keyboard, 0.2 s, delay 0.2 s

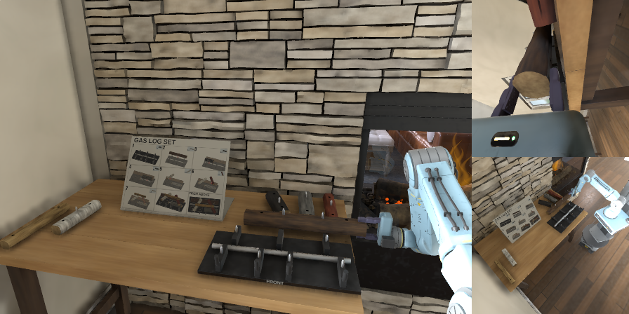R 400 593 901, -97 2 24, 2 100 -1, 47. Base. Camera 615, -1 33 94, 100 2 0

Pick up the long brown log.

> a1 r5 x10
